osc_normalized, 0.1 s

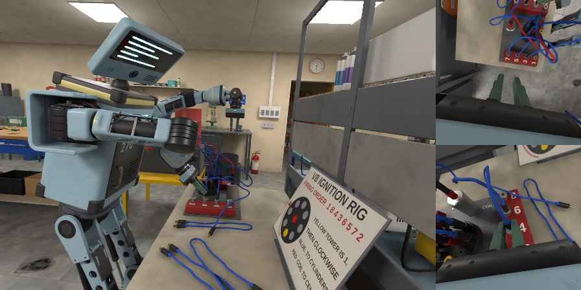R 402 41 99, 72 -1 -69, -2 -100 -1, 13. L 517 401 350, -1 -26 -96, -100 7 -1, 21. Base. Camera 512 -855 455, -7 98 -16, 100 8 5

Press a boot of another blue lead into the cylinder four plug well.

[-0.002, 0.000, -0.030, 0.000, 0.000, 0.000, 1.00, 0.000, 0.000, 0.000, 0.000, 0.000, 0.000, 0.61, 0.000, 0.000, 0.000]
